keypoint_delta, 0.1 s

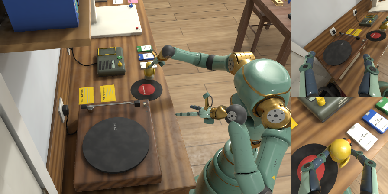R 24 970 1212, -51 79 34, 55 0 83, 36, tips 0 -24 96, 0 22 96. L 136 711 645, -80 38 46, 59 39 70, 83, tips 0 50 96, 0 -49 97. Camera 1053, 0 71 71, 100 0 0

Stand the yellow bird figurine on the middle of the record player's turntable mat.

R500496500508500514491500487t500521493i500471489 L500500500500500500500500500
